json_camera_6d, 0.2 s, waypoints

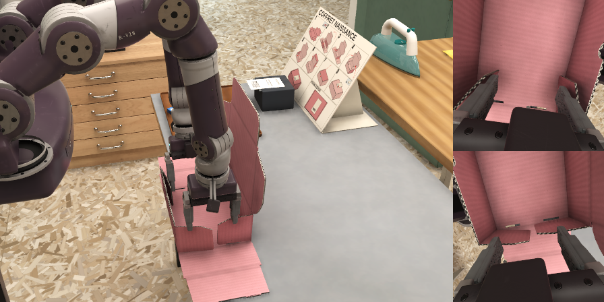R -32 149 1195, -2 76 65, 97 -13 19, 89. L -85 79 1385, 8 96 29, -97 14 -19, 94. Base. Camera 1632, -2 -86 -52
{"right": {"position": [-0.032, 0.149, 1.195], "rotation": [-0.228, -0.635, 0.738, 0.973, -0.130, 0.188], "gripper": 0.089}, "left": {"position": [-0.085, 0.079, 1.385], "rotation": [0.223, 0.262, -0.939, -0.972, 0.137, -0.192], "gripper": 0.094}, "base": [0.000, 0.000, 0.000]}

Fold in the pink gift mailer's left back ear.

{"right": {"position": [-0.032, 0.155, 1.199], "rotation": [-0.228, -0.633, 0.740, 0.973, -0.129, 0.189], "gripper": 0.090}, "left": {"position": [-0.085, 0.076, 1.384], "rotation": [0.221, 0.262, -0.940, -0.972, 0.133, -0.191], "gripper": 0.094}, "base": [0.000, 0.000, 0.000]}
